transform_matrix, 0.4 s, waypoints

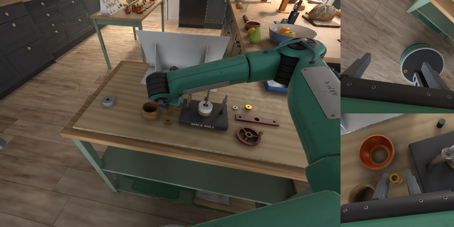R 618 -122 72, 50 -29 -82, -50 -86 0, 34. L 436 420 191, 0 0 -100, 0 -100 0, 110. Base. Camera 133 -15 527, 68 -15 -72, -21 -98 0
right matrix: 0.706 -0.503 0.499 0.618 -0.410 -0.864 -0.292 -0.122 0.578 0.002 -0.816 0.072; gripper: 0.034
left matrix: 1.000 0.000 -0.002 0.436 0.000 -1.000 0.000 0.420 -0.002 0.000 -1.000 0.191; gripper: 0.110
base: 0.000 0.000 0.000

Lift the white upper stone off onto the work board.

right matrix: 0.710 -0.491 0.504 0.616 -0.404 -0.871 -0.279 -0.127 0.576 -0.006 -0.817 0.153
left matrix: 1.000 0.001 -0.001 0.436 0.001 -1.000 0.001 0.420 -0.001 -0.001 -1.000 0.191
